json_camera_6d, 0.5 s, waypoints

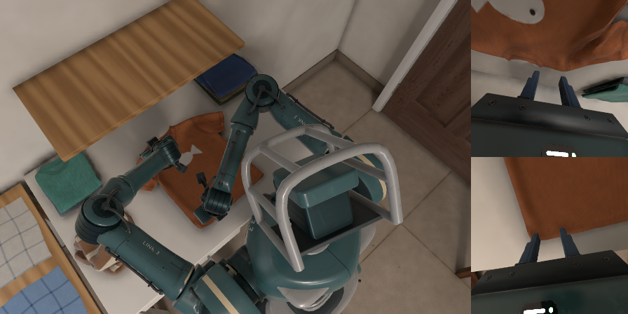R -80 165 1078, -17 25 95, 74 -60 29, 40. L -279 -26 1165, -42 -7 91, -74 61 -30, 40. Base. Camera 1891, 1 -43 -90
{"right": {"position": [-0.080, 0.165, 1.078], "rotation": [-0.646, -0.758, 0.088, 0.745, -0.602, 0.288], "gripper": 0.040}, "left": {"position": [-0.279, -0.026, 1.165], "rotation": [0.531, 0.791, 0.303, -0.736, 0.608, -0.296], "gripper": 0.040}, "base": [0.000, 0.000, 0.000]}

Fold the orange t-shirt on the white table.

{"right": {"position": [-0.080, 0.188, 1.124], "rotation": [-0.639, -0.769, 0.034, 0.742, -0.603, 0.293], "gripper": 0.040}, "left": {"position": [-0.301, -0.012, 1.213], "rotation": [0.533, 0.790, 0.302, -0.736, 0.609, -0.296], "gripper": 0.040}, "base": [0.000, 0.000, 0.000]}
